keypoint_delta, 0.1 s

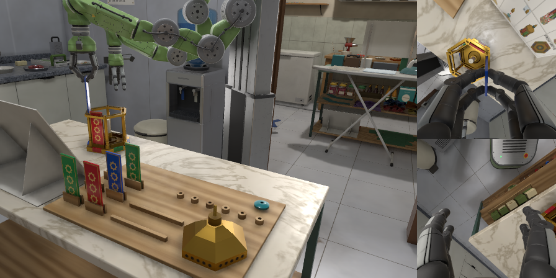R -432 314 1536, 0 100 0, 43 0 -90, 126, tips 18 -74 147, 18 74 147, -18 74 147, -18 -74 147. L -446 219 1178, 0 100 0, -98 0 -21, 0, tips 18 7 146, 18 -8 146, -18 -8 146, -18 7 146. Base. Camera 1315, 1 35 94, 100 -3 0

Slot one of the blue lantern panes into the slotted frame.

R500500500500500500500500500 L499522501t500486493i500521489m500521489r500479489 B500500500
